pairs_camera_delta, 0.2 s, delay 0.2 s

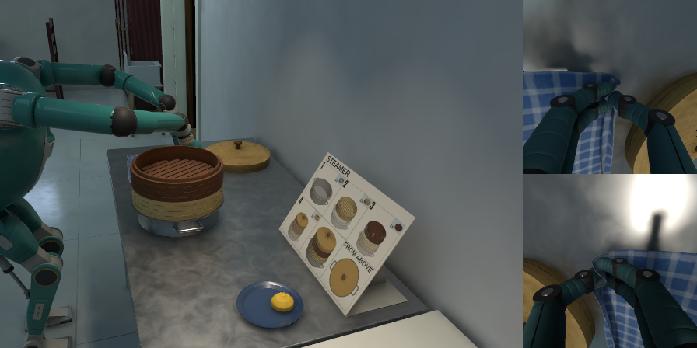R -241 -5 1731, 29 81 51, -89 42 -16, 0, tips 0 -15 143, 12 -7 143, -12 -5 144. L -339 -116 1973, 28 81 52, 88 -43 20, 0, tips 0 6 144, 12 -4 146, -12 -3 146. Base. Camera 764, 6 -91 -42

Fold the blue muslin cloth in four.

R: position x=+12 y=+1 z=+4 rotation rx=+0.3 ry=+0.4 rz=-0.9 thumb thumb_x=+0 thumb_y=+19 thumb_z=-9 index index_x=+0 index_y=-12 index_z=-8 middle middle_x=+0 middle_y=-14 middle_z=-9 | L: position x=+11 y=+0 z=+7 rotation rx=+0.2 ry=+0.3 rz=-0.7 grip=+1 thumb thumb_x=+0 thumb_y=-22 thumb_z=-13 index index_x=+0 index_y=+22 index_z=-12 middle middle_x=+0 middle_y=+20 middle_z=-11
